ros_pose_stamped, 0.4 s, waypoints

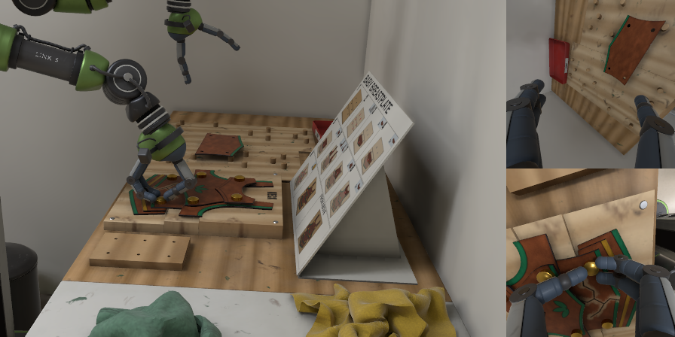R 360 -197 4, -1 0 -100, -97 23 1, 10, tips 0 -13 127, 12 15 131, -12 14 131. L 441 269 196, 58 8 -81, -80 -11 -59, 126, tips 0 75 145, 12 -74 147, -12 -74 147. Base. Camera 465 -1261 453, 6 94 -33, 100 -5 4
right_pose: {position: {x: 0.3604, y: -0.1965, z: 0.0041}, orientation: {x: 0.622, y: -0.783, z: -0.002, w: 0.004}}
right_gripper: {position: 0.0100}
right_thumb: {thumb_x: 0.0000, thumb_y: -0.0129, thumb_z: 0.1269}
right_index: {index_x: 0.0115, index_y: 0.0146, index_z: 0.1308}
right_middle: {middle_x: -0.0115, middle_y: 0.0139, middle_z: 0.1305}
left_pose: {position: {x: 0.4414, y: 0.2694, z: 0.1962}, orientation: {x: -0.716, y: 0.625, z: -0.203, w: 0.235}}
left_gripper: {position: 0.1261}
left_thumb: {thumb_x: 0.0000, thumb_y: 0.0752, thumb_z: 0.1454}
left_index: {index_x: 0.0115, index_y: -0.0741, index_z: 0.1465}
left_middle: {middle_x: -0.0115, middle_y: -0.0741, middle_z: 0.1465}
base: {forward: 0.0000, left: 0.0000, turn_left: 0.000}

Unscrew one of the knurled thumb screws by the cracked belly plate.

right_pose: {position: {x: 0.3601, y: -0.1963, z: 0.0043}, orientation: {x: 0.604, y: -0.797, z: -0.002, w: 0.003}}
right_gripper: {position: 0.0077}
right_index: {index_x: 0.0115, index_y: 0.0141, index_z: 0.1303}
right_middle: {middle_x: -0.0115, middle_y: 0.0134, middle_z: 0.1300}
left_pose: {position: {x: 0.4416, y: 0.2691, z: 0.1962}, orientation: {x: -0.716, y: 0.625, z: -0.202, w: 0.235}}
